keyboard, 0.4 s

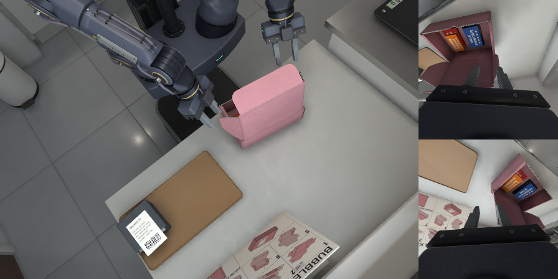R -105 825 389, 37 91 -21, 35 7 93, 40. L 115 827 568, 14 88 -46, 98 -4 22, 40. Base. Camera 1051, -13 92 36, 99 14 0

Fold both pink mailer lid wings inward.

R> d3 f10 w16 k3 q3 j1 L> d20 f10 s7 e2 l1
